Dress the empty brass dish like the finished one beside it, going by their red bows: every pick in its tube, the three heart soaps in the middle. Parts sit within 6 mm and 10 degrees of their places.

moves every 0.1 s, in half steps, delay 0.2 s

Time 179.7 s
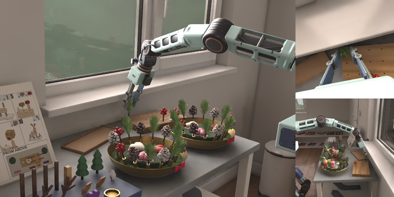C516 R487621655470591527567500575038e564536572

R516410471509498511500e513392445
R523422449513496515500
R530436428513494517500
R537448418513494517500
R541458416513496515500
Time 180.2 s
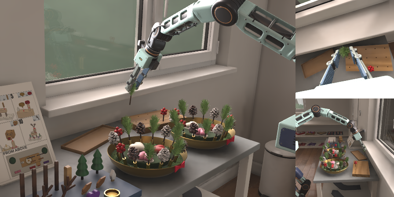C516 R492597644457584534564501577038e570505556

R541464416513496515500e585402479
R532474432509496513500
R524480457506498508500
R511492479502498504500
R504498492
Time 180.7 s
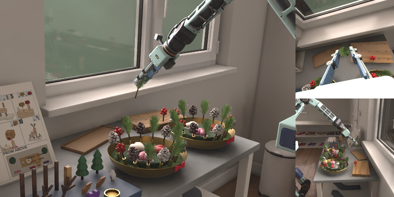C516 R501588626446574541561500579038e587483550

hold
hold
R482490503506500502500
R459476508512500505500
R435460510520502507500
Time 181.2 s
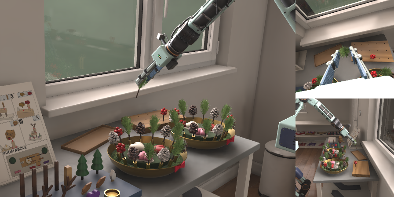C516 R500587624445572542561500580038e592481553

R413446507527504512500
R408440503529508512500e451528449
R408436495527510512500e444536429
R423444482524510509500e456532437
R445458477518514505500
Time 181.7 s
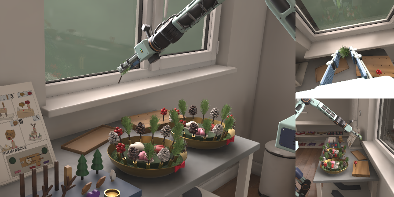C516 R481574626442558557564489576038e583485545

R455466477514514501500
R458478462510514497500
R464496432503518486500
R477518405495520478500
R494536395488516473500
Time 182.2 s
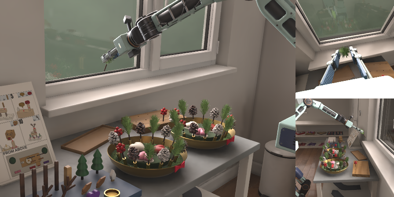C516 R468565617450549572574480565038e575492536

R504544398484508473500
R508544398480502471500
R510544398478500473500
R514544399475498475500
R514540399475494475500
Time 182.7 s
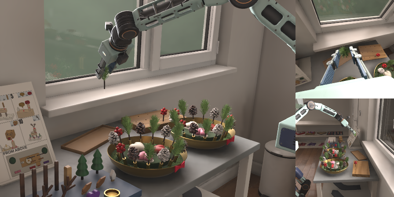C516 R467576588472569567572469562038e569499534

R516536395475490475500
R516534395475488477500
R518530397473488476500
R518530401473486476500
R517530411473484478500
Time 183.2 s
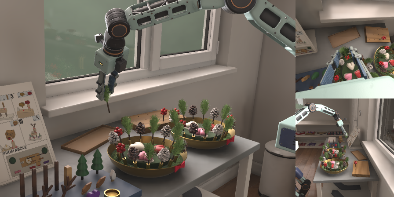C516 R471586559486587548559469574038e566504532

R518544431479488485500
R518572461488494493500
R517590481496498498500
R512576495
R508548500
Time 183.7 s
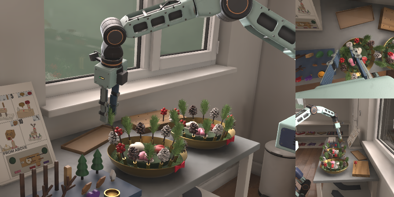C516 R476600541495595531547475585038e563509532

R504520502
hold
hold
hold
hold
hold
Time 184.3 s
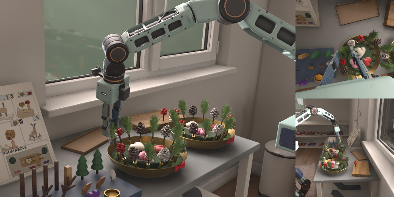C516 R477609540495595530547475585038e562511531

hold
R500504500
R500508500498500502500
R502508500
R502506500
R502504500
hold
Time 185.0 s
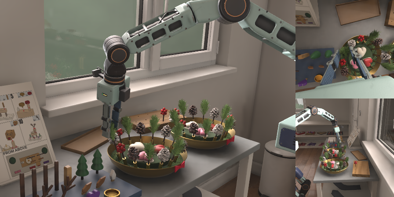C516 R478610540494595530548477585038e562511532

hold
R500500500498502498500
hold
R502504500
R502504500
R502506500
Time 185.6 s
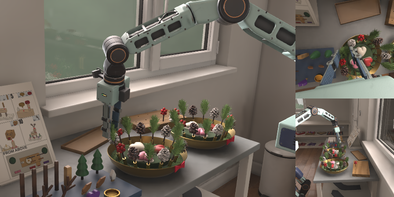C516 R478611540496596529548477585038e561511532

R502506500
hold
hold
R500500500
hold
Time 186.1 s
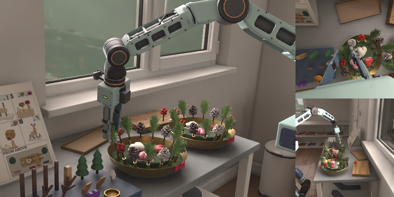C516 R478612540495596529548477585038e561511532

R500502500
R504510500e500502508
R506518502
R506522502
R506518502500500500511
R504512502
hold
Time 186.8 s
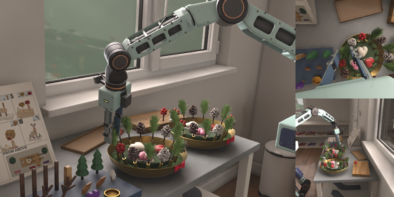C516 R479616541496596529548477585038e561512533

hold
hold
hold
R498480496
R494454492500502500490
R493424490498512502500
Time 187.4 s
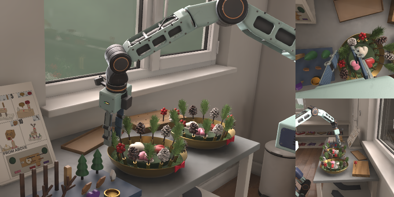C516 R479615541496596529548477585049e561512533

R496408498498522504500
R510414531498530504500
R524438567498534504500
R535470592498536506500
R540496598498536506500
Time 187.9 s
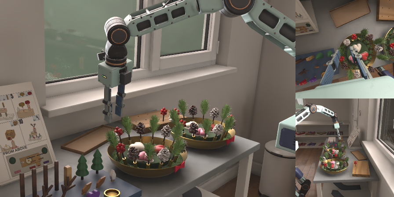C516 R481595546498596528566480573039e566503535

R542514601500536506500
R542520601500536506500
R541522596500536506500
R542522603500536504500
R542522599500534504500e511500545
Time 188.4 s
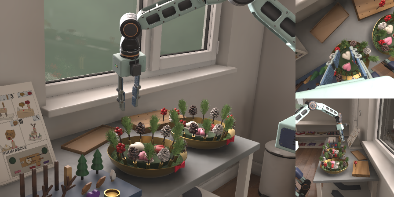C516 R491597571501596527586485549039e571498544

R542522599502534506500
R542522599504536506500
R542522601504536506500
R540522598502534506500
R542522601502536506500
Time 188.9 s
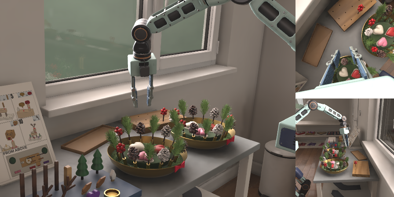C516 R503603598505596527598490517039e574498555

R542522601504536504500
R542522601506534504500
R542522599506534506500
R542522601504536506500
R543526597504536504500
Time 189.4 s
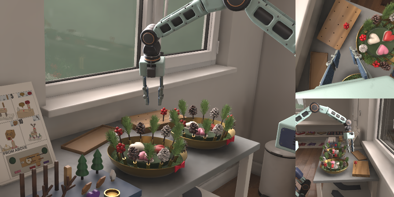C516 R514609626509596527599495484039e575503566

R539532590506534502500
R528536568506526502500
R516536537504518502500
R507520514
R502506504
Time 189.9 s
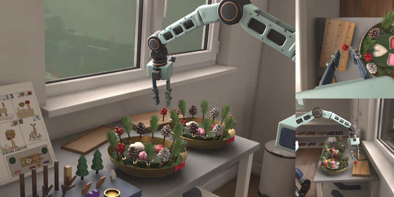C516 R524618648514595527589499455039e575516578

hold
hold
hold
R502508500
R506518502500502500500
R508530504
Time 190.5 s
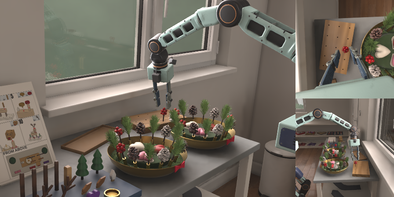C516 R524619649514595527589500454039e575516578

R506536506e503516512
R504532504
R502524502
R500512502502500502500
hold
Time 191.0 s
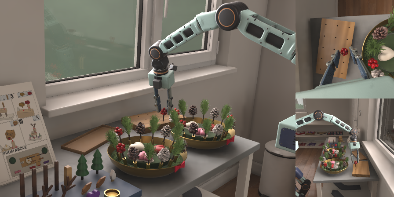C516 R526626650515595527588500453039e574520580

hold
hold
R500500500500500500487
hold
hold
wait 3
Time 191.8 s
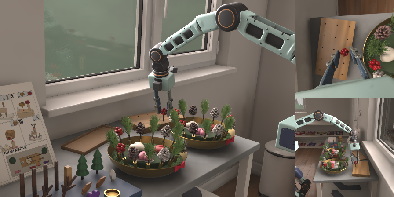C516 R526628650514595528588501453039e574520580

hold
R500500500500500500496
hold
hold
R500480500
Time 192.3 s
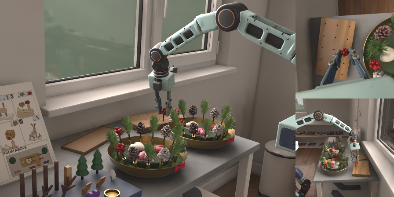C516 R526628650514595528588501453028e574520580

R500458500
R500428498500498502500
R502408494
R505400480498498506500
R508404462498496506500
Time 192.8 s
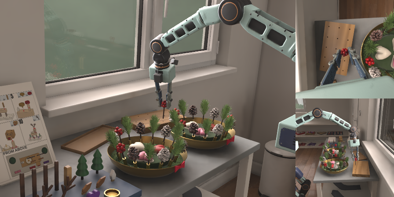C516 R526614650512595528589502454028e578511578

R515416443500494506500
R520430425500494506500
R523446411500496508500
R526460403498496508500
R526474399498496506500
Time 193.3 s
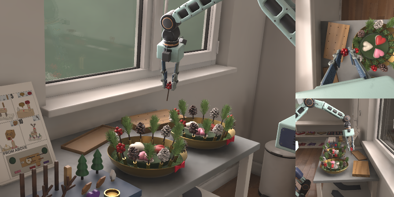C516 R530594636505596529590508458028e587492568

R528480399498496506500
R528486397498496506500
R530486396498496508500
R528488395498496508500
R528490395498496506500
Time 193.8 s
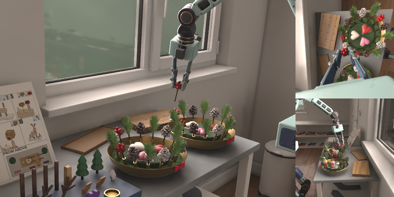C516 R538587608496596528591515462028e601474551

R526496395498496506500
R524502397498494506500
R520512397498494506500
R514526401498496508500
R505548406498496508500
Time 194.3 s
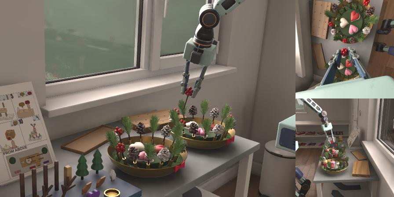C516 R545586579488596527592521466028e617466538

R499566420498494508500
R485582441498494508500
R480588461498496506500e422528492
R481576479498498504500e428528492
R486552491500498504500e449522489
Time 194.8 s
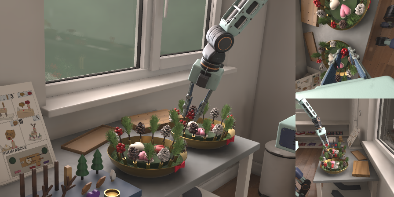C516 R544603558480595525591528470028e613467533

R492526498e472512492
Re492504496
hold
hold
hold
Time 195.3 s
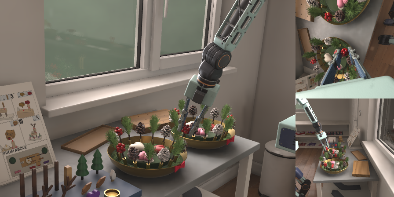C516 R541613557478594525591529471028e601472531

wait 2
R498508500
R494516498502500498500
R494514498
R498508498
R500502500
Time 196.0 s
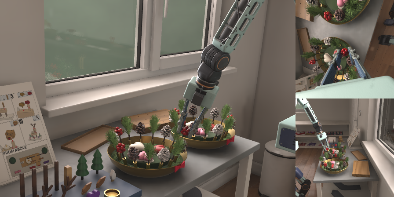C516 R541615556479594526591529471028e598473529

hold
hold
hold
R498502500500502502500
R498504500
R498506500500500500500
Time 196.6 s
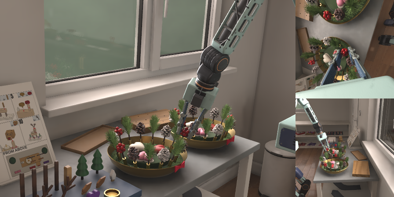C516 R540615556478594526591529471028e598473529

R498506500
R498506500
hold
hold
hold
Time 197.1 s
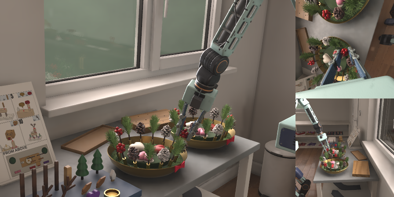C516 R540617556478594526591530470028e596474528

R496510500
R494520500
R492522500
R494518500500500500511
R498510500
hold
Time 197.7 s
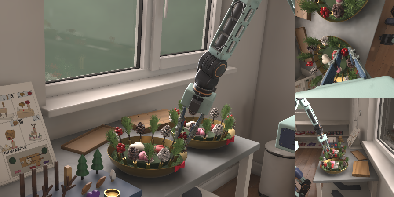C516 R539620556478594526591529470028e593477526

hold
hold
hold
R504480498
R512456497500500500540
